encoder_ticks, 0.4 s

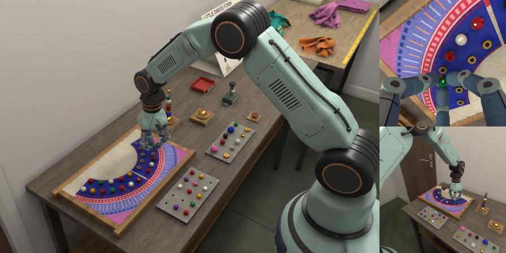R joints 24 40 90 4 43 -33, 488 -226 871, -1 0 -100, 99 11 -1, 12, tips 0 -14 145, 12 7 145, -12 7 145. Torso joints 278. Base. Camera 244 612 1646, 11 -77 -62, -98 -18 5
2320,2504,3074,2098,2539,1672,12,0,-14,145,12,7,145,-12,7,145,278,0,0,2048

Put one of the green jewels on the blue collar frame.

2318,2520,3074,2099,2523,1672,0,0,-11,144,7,5,143,-7,6,143,278,0,0,2048
